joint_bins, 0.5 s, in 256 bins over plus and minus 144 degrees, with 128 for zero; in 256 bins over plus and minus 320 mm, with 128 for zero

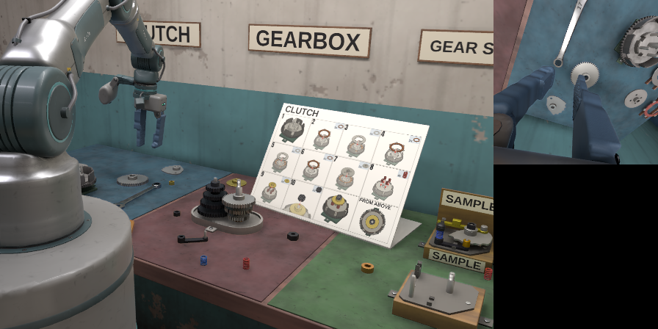R joints -41 60 60 7 59 10, 559 498 140, -5 9 -99, -46 88 11, 36. Torso joints 261. Base. Camera -215 -680 497, 69 66 -29, 70 -71 2

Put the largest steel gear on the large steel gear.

125 141 111 127 130 143 102 128 128 128 128
